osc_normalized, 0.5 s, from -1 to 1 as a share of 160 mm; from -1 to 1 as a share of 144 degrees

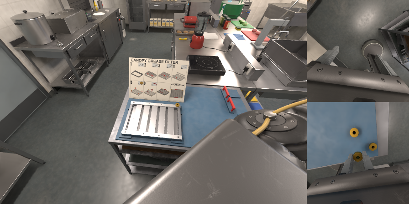R 16 -677 74, 0 0 -100, -66 -75 0, 27. L 417 475 326, 0 0 -100, 0 -100 0, 110. Base. Head -35 48. Camera 114 -45 701, 55 -38 -74, -57 -82 0

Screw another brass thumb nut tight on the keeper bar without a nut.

[0.216, 0.243, 0.086, 0.002, 0.000, 0.094, 0.99, 0.000, 0.000, 0.000, 0.000, 0.000, 0.000, -1.00, 0.000, 0.000, 0.000, 0.000, 0.000]
